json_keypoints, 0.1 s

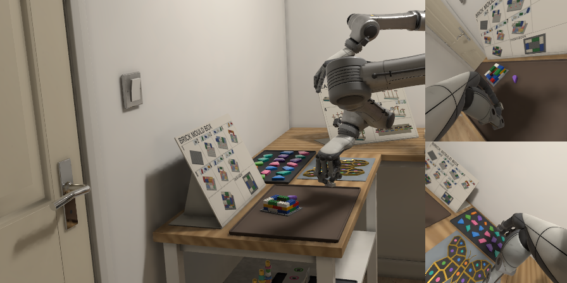R 526 -422 297, 0 0 -100, 100 0 0, 104, tips 9 -10 133, 25 112 135, 7 113 135, -11 113 131. L 540 -24 58, 2 0 -100, -69 -73 -1, 1, tips 18 -38 122, 19 -63 123, 7 -47 72, -11 -45 64. Camera 469 1637 528, 24 -95 -19, -97 -23 -6
{"right": {"points": [525.8, -421.9, 416.6, 463.7, -421.8, 296.7, 587.4, -421.8, 296.4], "thumb": [8.8, -10.0, 133.1], "index": [24.9, 112.3, 134.9], "middle": [6.5, 112.7, 135.3], "ring": [-11.4, 113.1, 131.3]}, "left": {"points": [537.5, -23.4, 178.2, 532.7, -31.5, 58.1, 547.3, -16.0, 58.3], "thumb": [17.5, -37.7, 122.5], "index": [19.0, -63.3, 123.5], "middle": [7.2, -47.1, 71.7], "ring": [-10.8, -44.7, 63.7]}}

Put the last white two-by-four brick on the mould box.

{"right": {"points": [526.3, -421.4, 416.5, 464.1, -421.3, 296.8, 587.8, -421.3, 296.3]}, "left": {"points": [573.6, 14.0, 187.1, 573.3, 5.5, 67.0, 585.2, 21.6, 67.5], "thumb": [17.5, -41.4, 121.2], "index": [19.6, -59.5, 121.7], "middle": [7.1, -47.1, 72.5], "ring": [-10.8, -44.8, 63.4]}}
